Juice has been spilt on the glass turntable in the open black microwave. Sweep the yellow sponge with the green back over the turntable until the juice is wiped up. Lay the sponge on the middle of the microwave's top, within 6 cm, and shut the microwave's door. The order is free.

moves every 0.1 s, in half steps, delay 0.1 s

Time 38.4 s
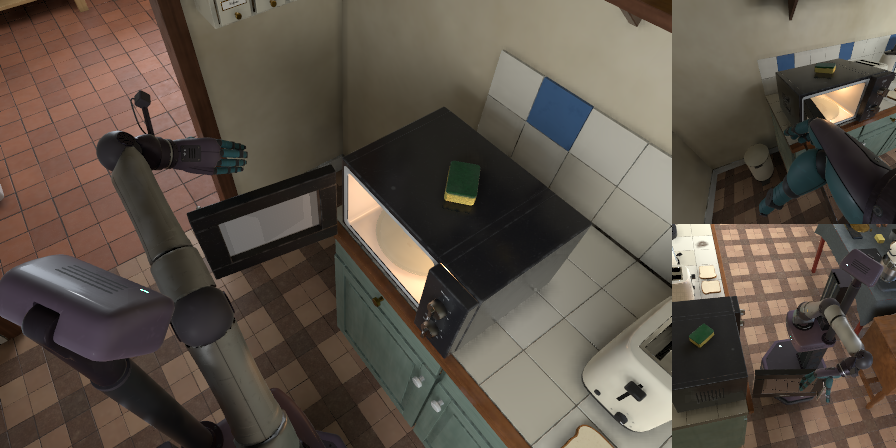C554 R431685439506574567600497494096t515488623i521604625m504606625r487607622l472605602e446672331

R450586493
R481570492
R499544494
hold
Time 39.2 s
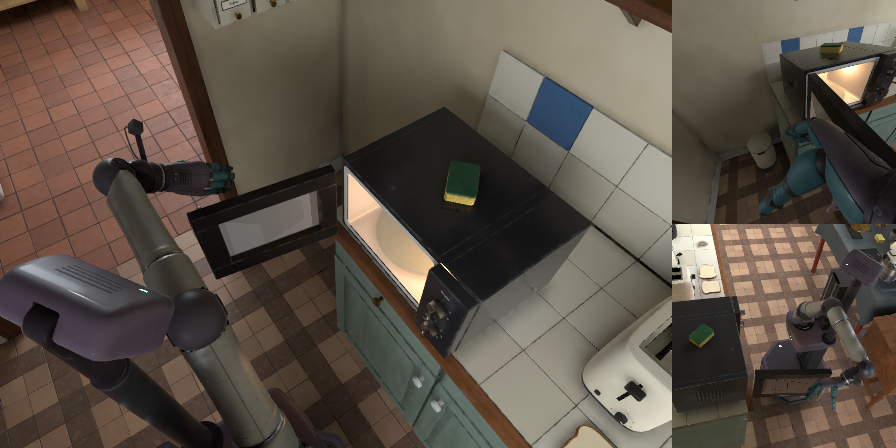C554 R423700438502574567600500497096t515488623i521604625m504606625r487607622l472605602e443672329

hold
hold
R502498498
hold
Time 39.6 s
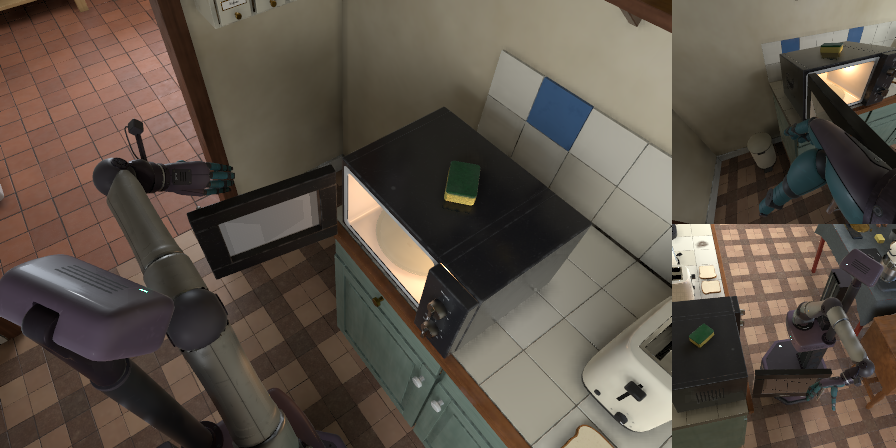C554 R423700438502574567600500497096t515488623i521604625m504606625r487607622l472605602e443672329

hold
R510500481
R518500462
R527498432504502500500
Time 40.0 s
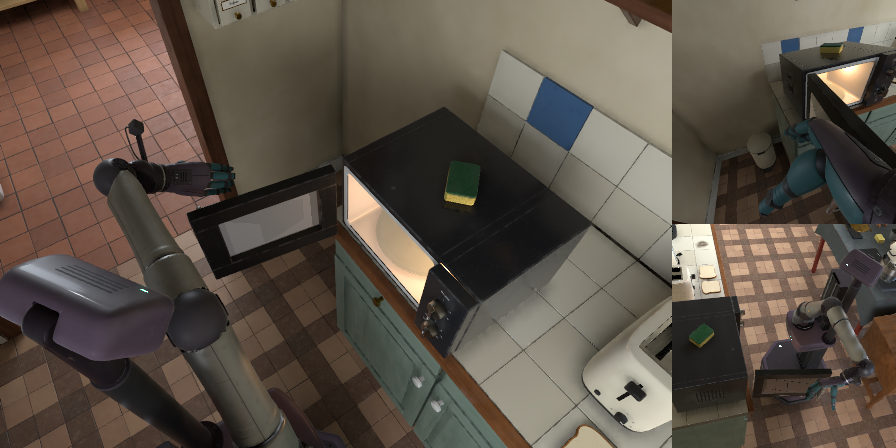C554 R424700437502574567600500497096t515488623i521604625m504606625r487607622l472605602e444672329

R532498411506506501500
R539500394508510499500
R549500382510512499500
R561500382512514499500
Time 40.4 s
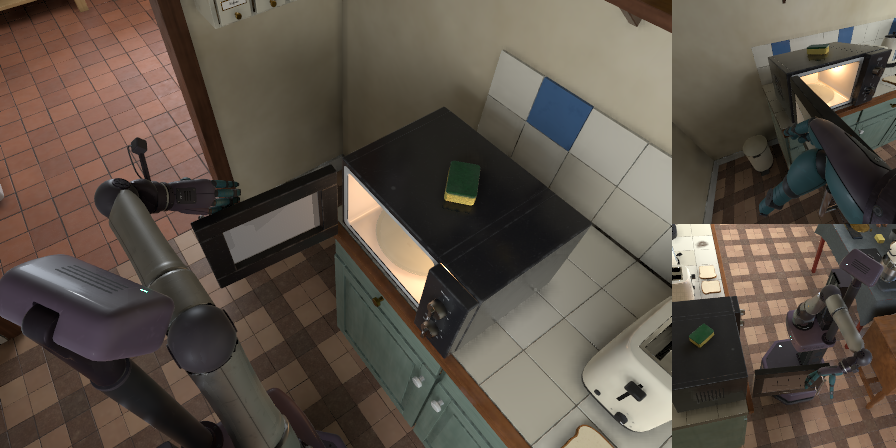C554 R429700424504572570600500494096t515488623i521604625m504606625r487607622l472605602e450664318

R570500385514516499500
R582502394514516497500
R591502403512516497500
R602500412512514497500
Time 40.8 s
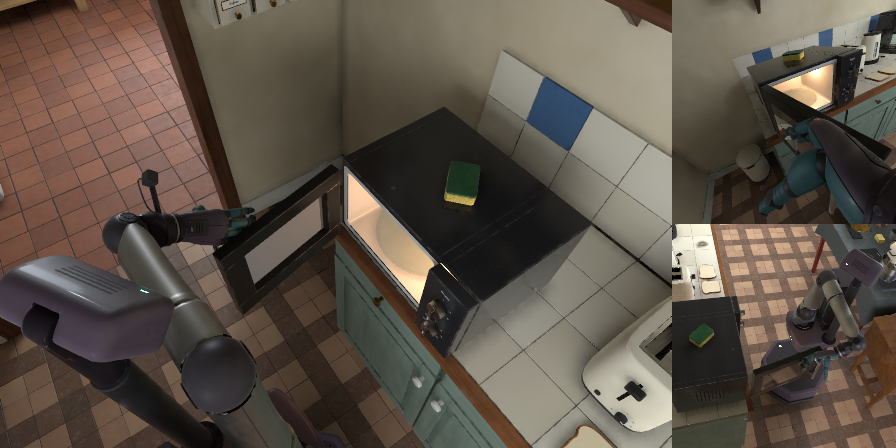C554 R441700406511566575599500486096t515488623i521604625m504606625r488607622l472605602e460657303

R609500421512516497500
R616502432512516497500
R619502442512516497500
R624504453513516495500
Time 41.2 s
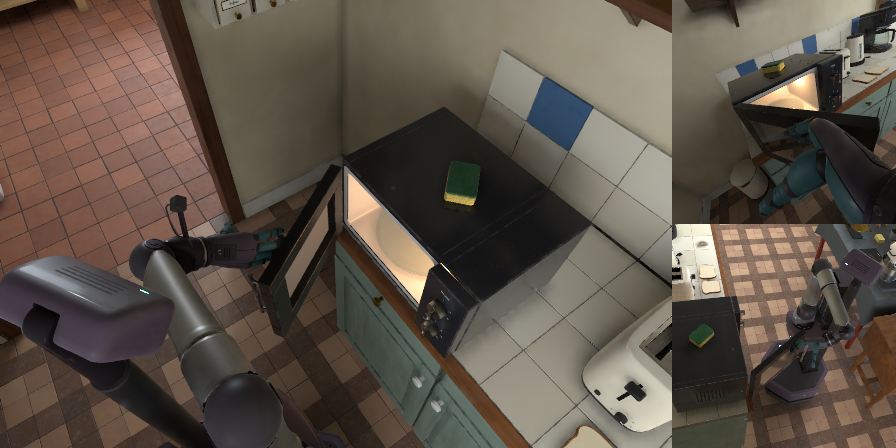C554 R459700394518560578598500478096t515488623i521604625m504606625r487607622l472605602e470655289

R625504459515516496500
R624510465515516496500e534506447
R620512468515516496500e529508453
R609514475513514495500
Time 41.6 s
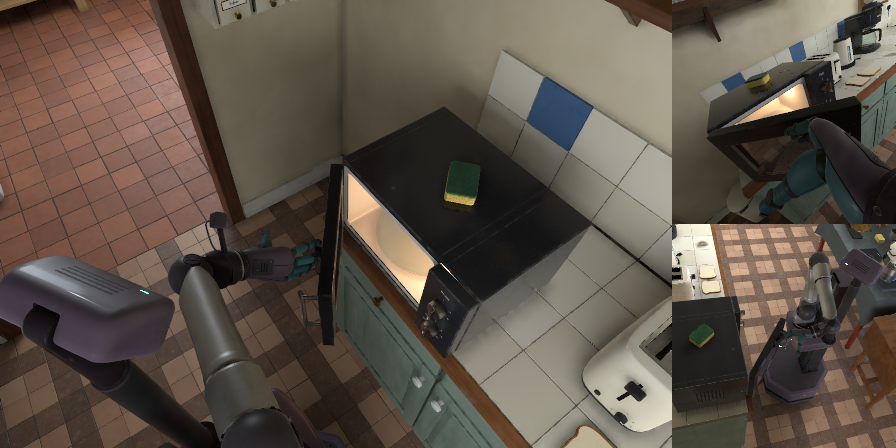C554 R479701387526553581595500469096t515488623i521604625m504606625r487607622l472605602e477655278

R600512482511514495500
R592512488508512497500
R583510495508510497500
R572508500508508497500
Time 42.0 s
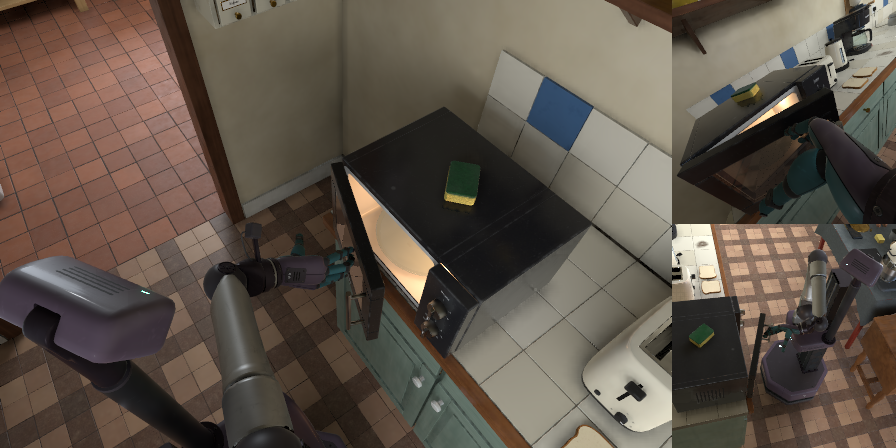C554 R496703385533547582593500463096t515488623i521604625m504606625r487607622l472605602e479657273

R562506505506508497500
R553504508506508497500
R547502511
R541500512504506498500
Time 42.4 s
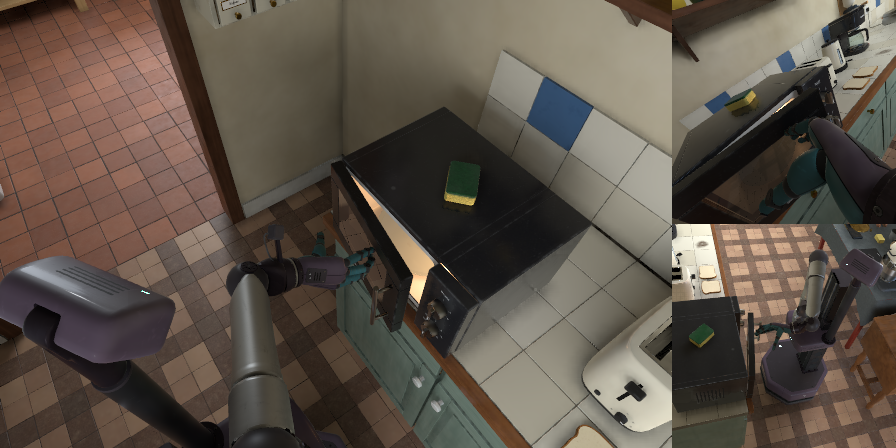C554 R506704386537544582591500459096t515488623i521604625m504606625r487607622l472605602e478656273

R533500510504504498500
R521500506
hold
hold
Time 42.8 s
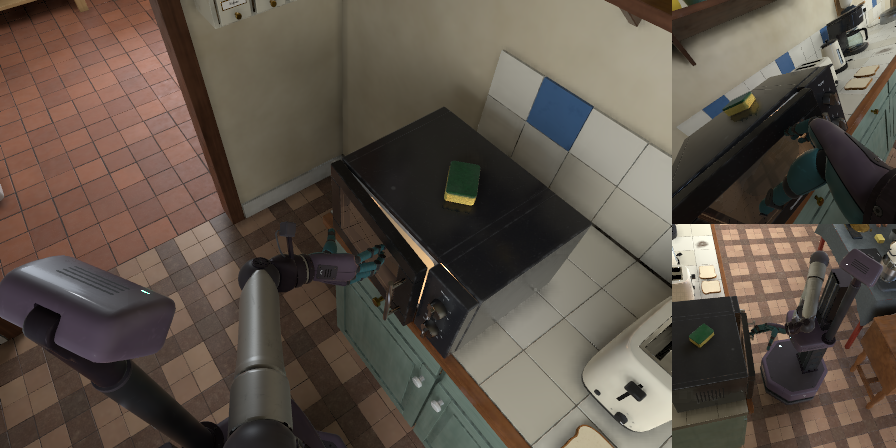C554 R511704388539542582590500457096t515488623i521604625m504606625r487607622l472605602e477656275

hold
hold
R502498500
R506498503
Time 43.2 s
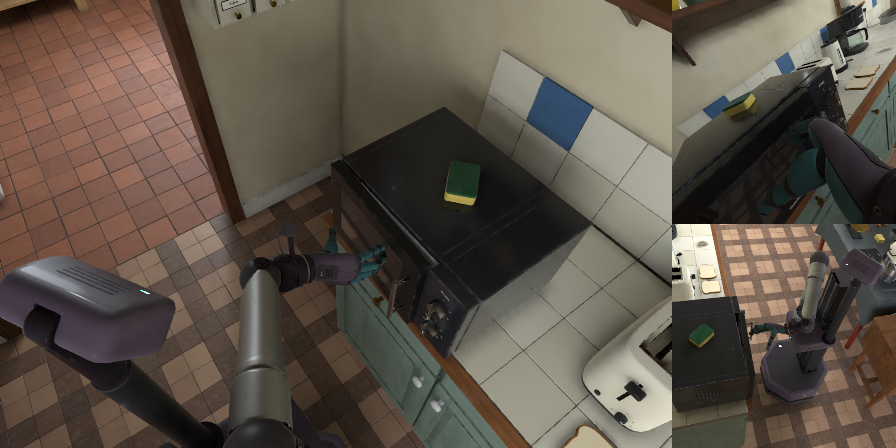C554 R511704388539542582590500457096t515488623i521604625m504606625r487607622l472605602e477656275

R510498503
R512500503
R512500503
R514500505
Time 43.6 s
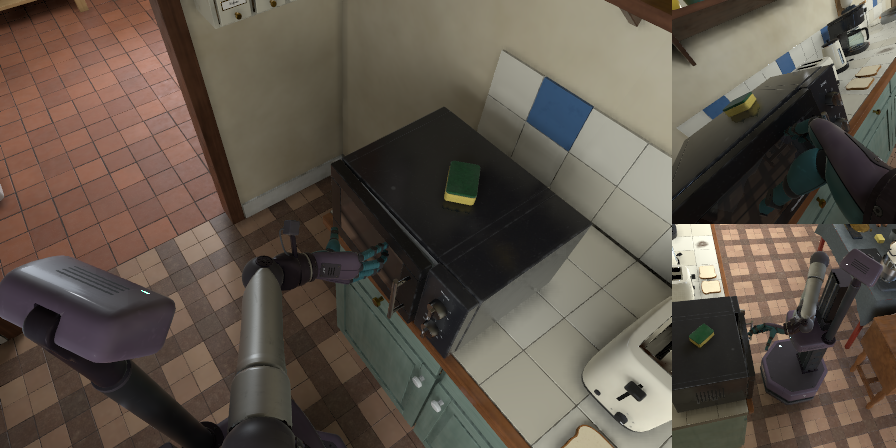C554 R513704389539542582590500457096t515488623i521604625m504606625r487607622l472605602e476656276

R514498505
R515498508i500503499
R517500508i501503499
R519500510i502504499
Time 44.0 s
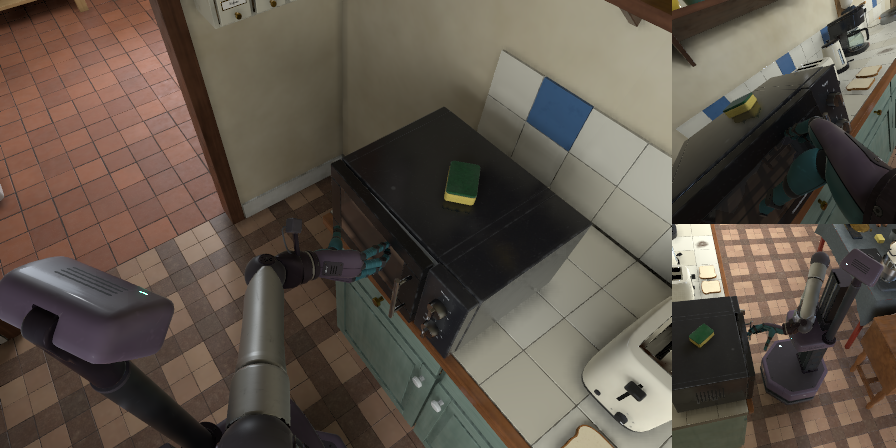C554 R514704390540542582590500456096t515488623i519603625m504606625r487607622l472605602e476656277

R521502510
R517502508
R517502508
R521502510
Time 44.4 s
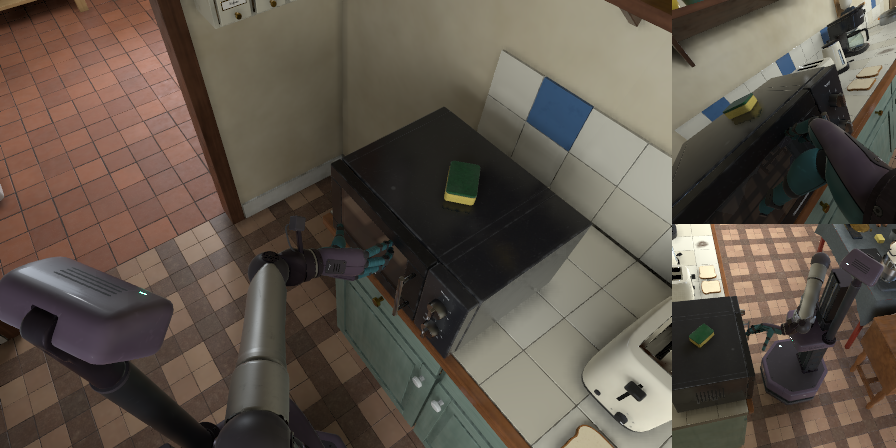C554 R516704391541541581590499456096t515488623i519604625m504606625r487607622l472605602e475656278

R525502513i503504499
R527504515
R530506517
R532506519i505507498
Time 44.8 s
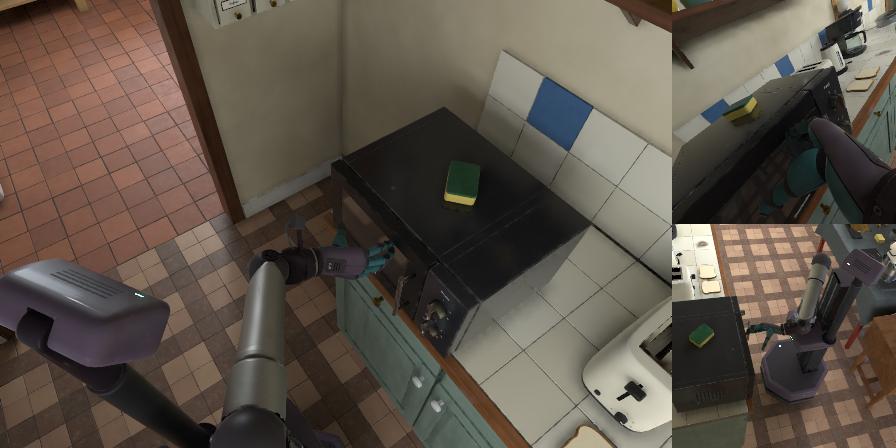C554 R516703391542541581589499454096t515488623i517602625m504606625r487607622l472605602e474655279

R506504503500496502500
R506506503i507509497
Ri508510497
Ri508510497
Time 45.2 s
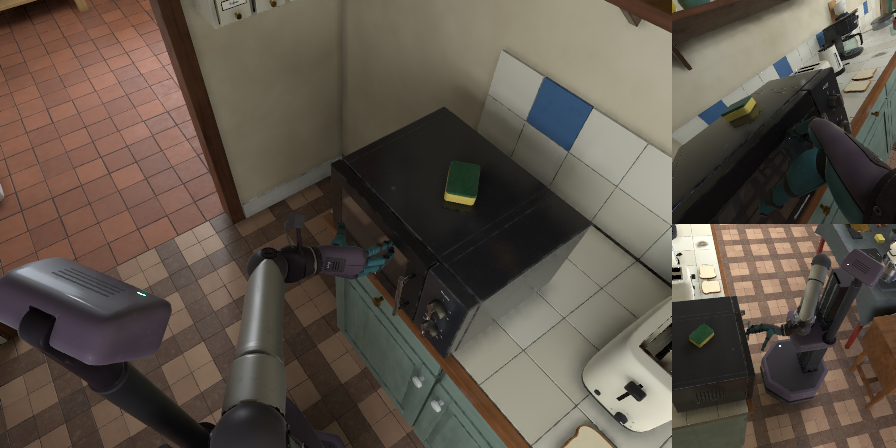C554 R516704391544541580588498452096t515488623i518603625m504606625r487607622l472605602e474655280

Ri509510496
hold
R506502501500492502500i509510496
R495500493i509511496
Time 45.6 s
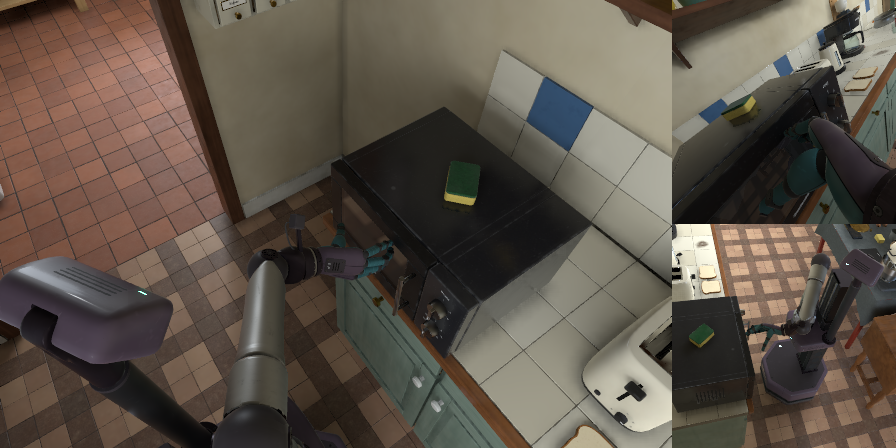C554 R516704391543542580588499453096t515488623i520603625m504606625r487607622l472605602e475655279

R475500485
R450494481500494500500i506509496
R421492484i499501500
R402482492i494494502
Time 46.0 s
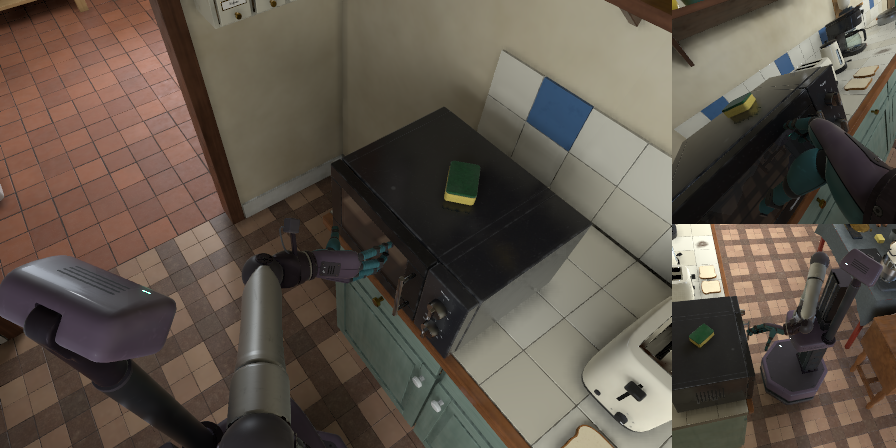C554 R511704389540542581590500456096t515488623i528614621m504606625r487607622l472605602e476656277

R397476503i494493503
R402472516i496496502
R418474519
R442480518
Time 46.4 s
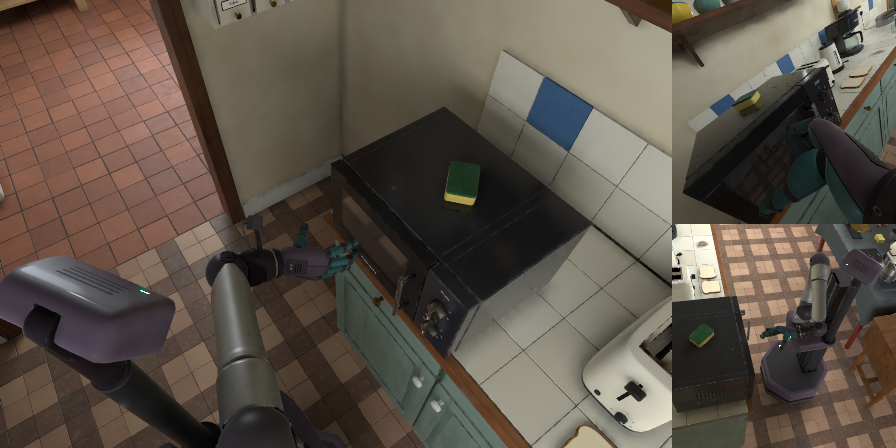C554 R495700390540542582590500457096t515488623i522606624m504606625r487607622l472605602e476656279

R465486510
R483492504
hold
hold
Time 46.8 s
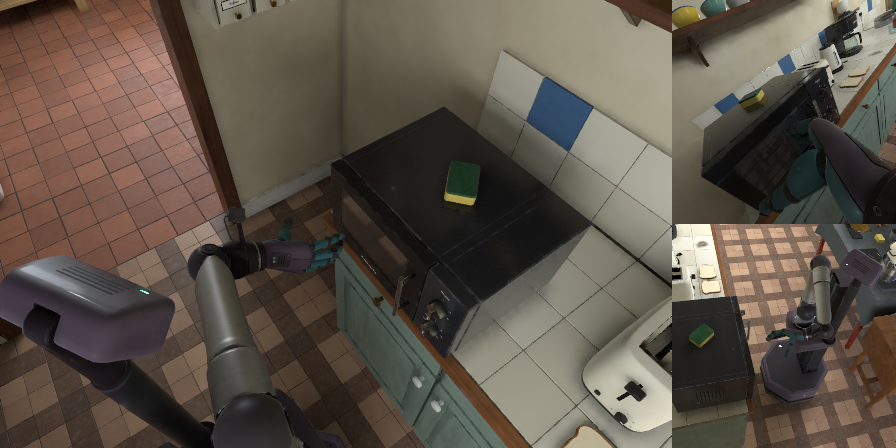C554 R489698392540542582590500456096t515488623i521606624m504606625r487607622l472605602e474655282

hold
hold
hold
hold
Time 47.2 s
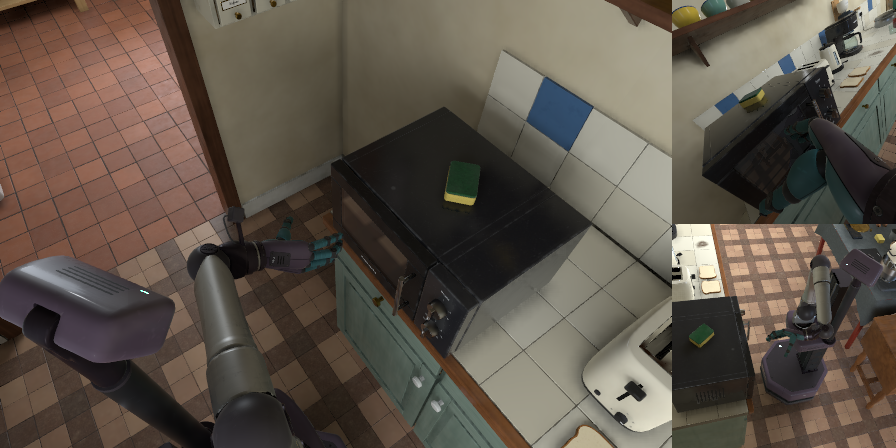C554 R488698392540542582590500457096t515488623i521606624m504606625r487607622l472605602e474655283

hold
hold
hold
hold
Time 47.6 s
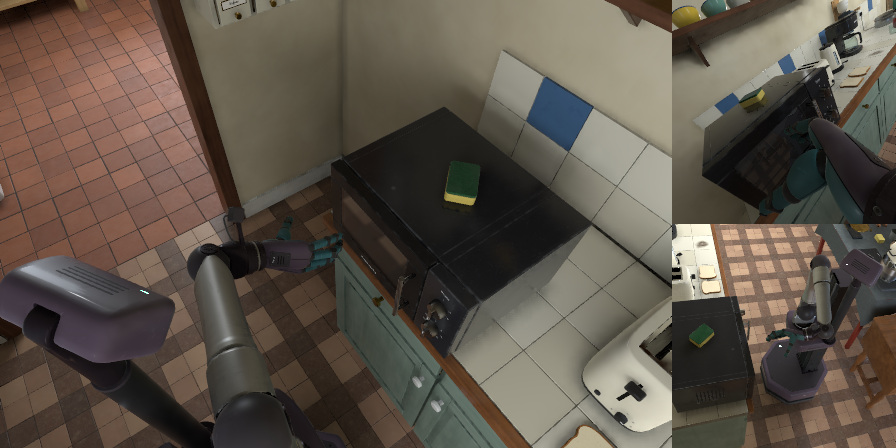C554 R488698392540542582590500457096t515488623i521606624m504606625r487607622l472605602e474655283

hold
hold
hold
hold
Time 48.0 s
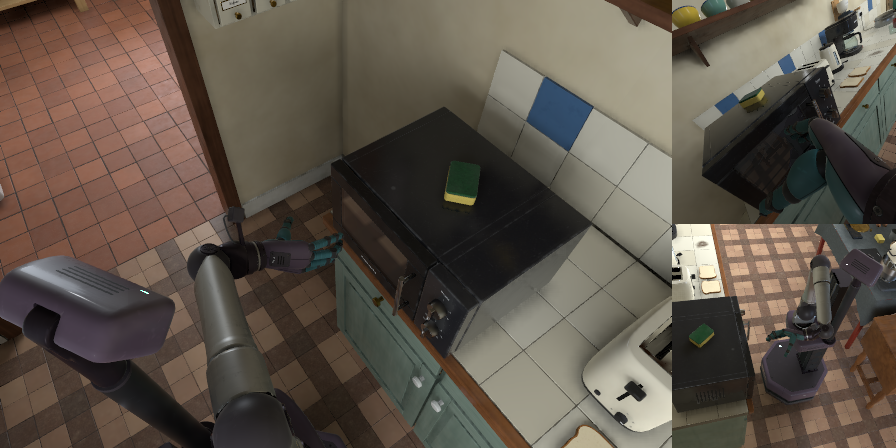C554 R488698392540542582590500457096t515488623i521606624m504606625r487607622l472605602e474655283

hold
hold
hold
hold
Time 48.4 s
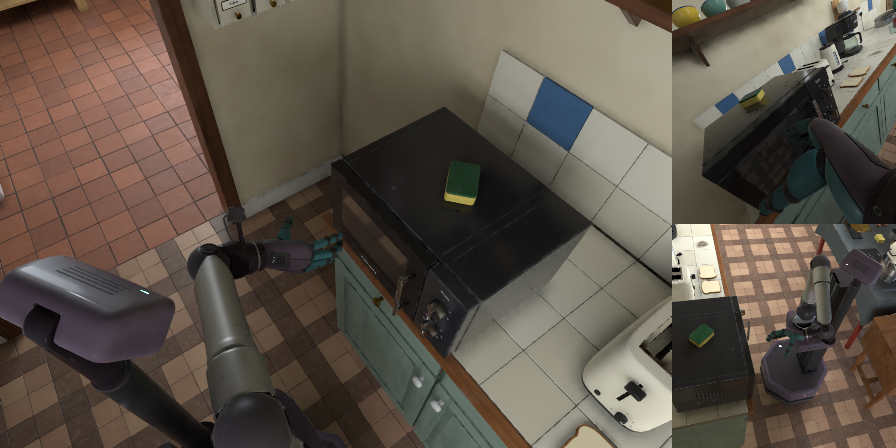C554 R488698392540542582590500457096t515488623i521606624m504606625r487607622l472605602e474655283

hold
hold
hold
hold
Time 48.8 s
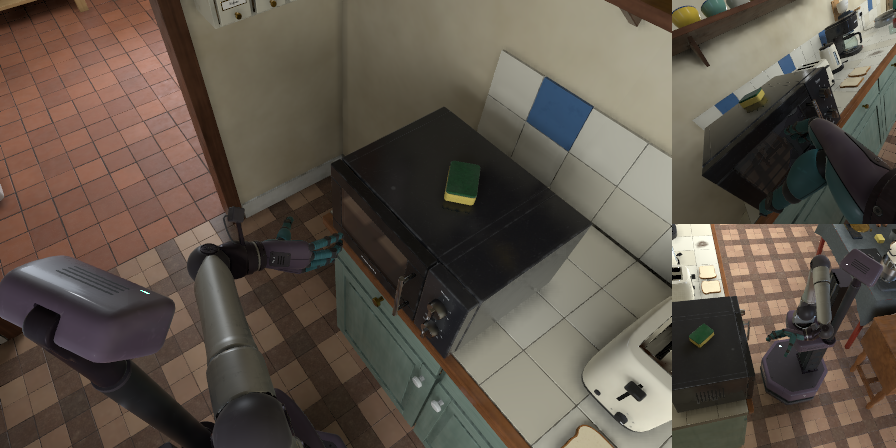C554 R488698392540542582590500457096t515488623i521606624m504606625r487607622l472605602e474655283

hold
hold
hold
hold
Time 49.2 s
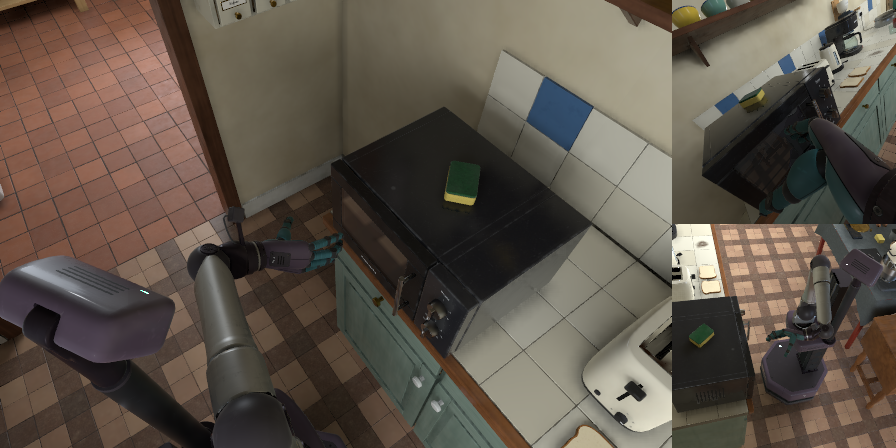C554 R488698392540542582590500457096t515488623i521606624m504606625r487607622l472605602e474655283

hold
hold
hold
hold
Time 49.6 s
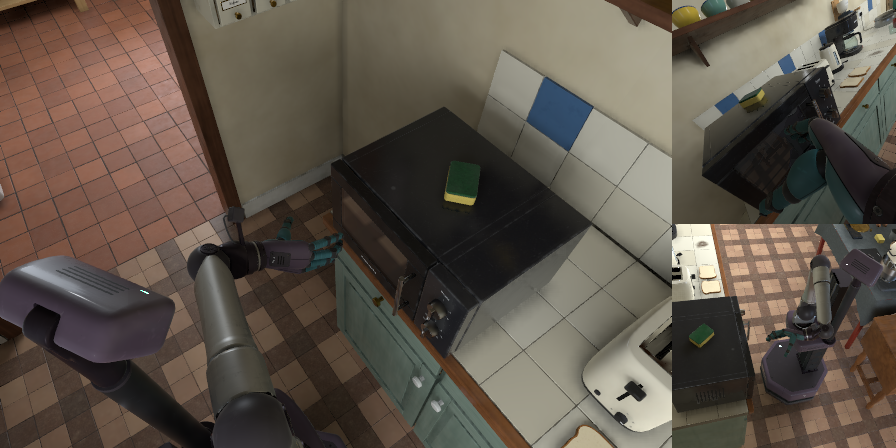C554 R488698392540542582590500457096t515488623i521606624m504606625r487607622l472605602e474655283

hold
hold
hold
hold
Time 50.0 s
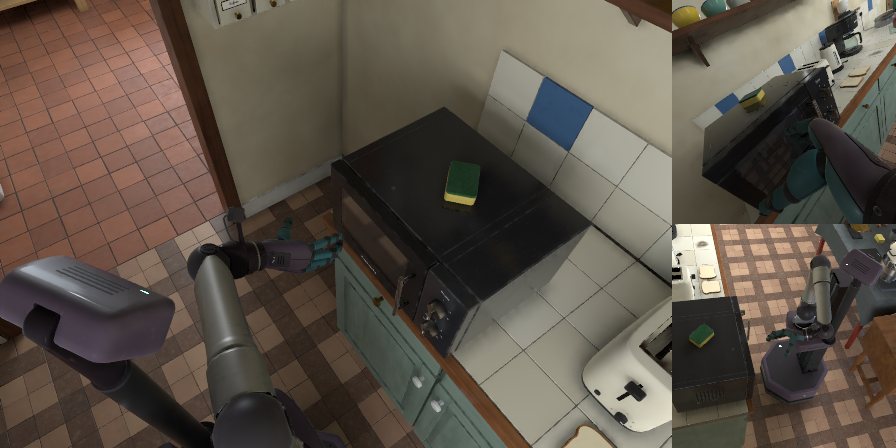C554 R488698392540542582590500457096t515488623i521606624m504606625r487607622l472605602e474655283

hold
hold
hold
hold
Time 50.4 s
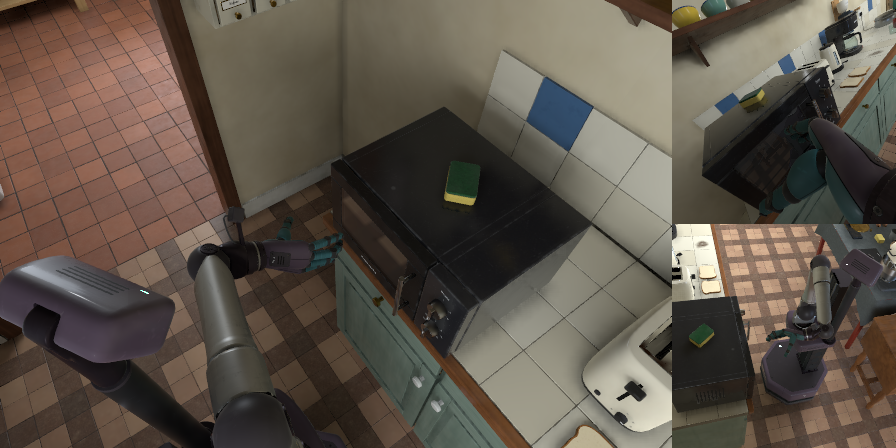C554 R488698392540542582590500457096t515488623i521606624m504606625r487607622l472605602e474655283

hold
hold
hold
hold
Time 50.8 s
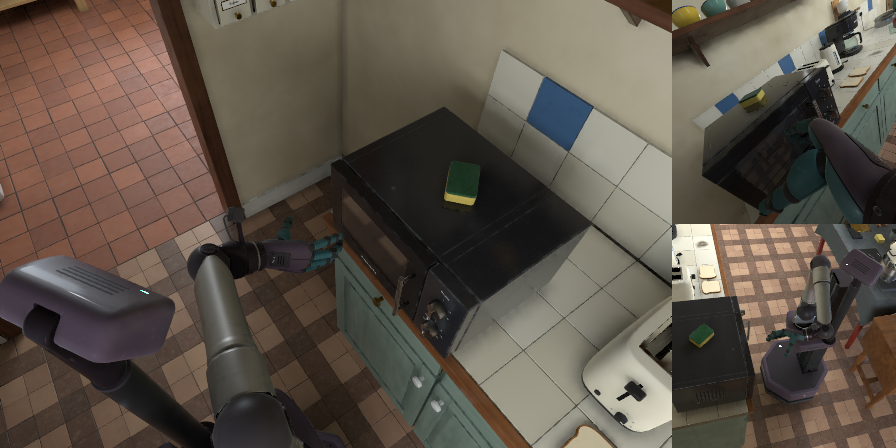C554 R488698392540542582590500457096t515488623i521606624m504606625r487607622l472605602e474655283

done
